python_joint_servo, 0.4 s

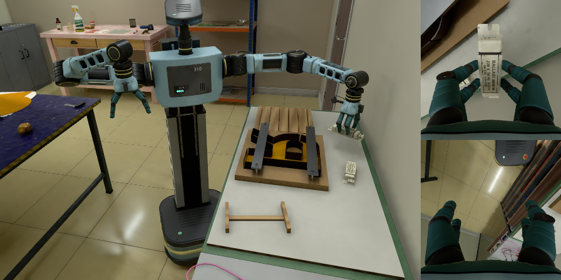R joints 129 73 -96 125 -62 109 146, 338 -268 316, 0 0 -100, 0 100 0, 112, tips 19 -66 131, 19 66 131, -19 66 131, -19 -66 131. L joints 103 81 -107 64 -87 88 101, 420 627 136, 0 0 -100, -48 88 0, 30, tips 19 22 131, 19 -24 131, -19 -24 131, -19 22 131. Torso joints 693. Base. Camera 1443 -224 794, -84 20 -50, 25 97 -3
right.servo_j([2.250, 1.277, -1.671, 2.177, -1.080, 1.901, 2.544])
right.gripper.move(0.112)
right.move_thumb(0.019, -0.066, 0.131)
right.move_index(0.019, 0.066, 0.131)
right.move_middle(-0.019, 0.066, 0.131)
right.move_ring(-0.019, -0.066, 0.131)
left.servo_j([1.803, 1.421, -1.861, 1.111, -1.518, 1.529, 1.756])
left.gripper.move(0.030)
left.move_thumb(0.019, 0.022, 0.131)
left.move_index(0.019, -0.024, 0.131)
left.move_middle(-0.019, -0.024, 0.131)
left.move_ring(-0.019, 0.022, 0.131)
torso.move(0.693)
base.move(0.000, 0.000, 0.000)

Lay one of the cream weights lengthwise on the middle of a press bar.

right.servo_j([2.249, 1.278, -1.671, 2.178, -1.081, 1.900, 2.543])
left.servo_j([1.835, 1.589, -1.800, 1.601, -1.575, 1.605, 1.837])
left.gripper.move(0.015)
left.move_thumb(0.019, -0.009, 0.115)
left.move_index(0.019, 0.021, 0.103)
left.move_middle(-0.019, 0.020, 0.104)
left.move_ring(-0.019, -0.020, 0.105)
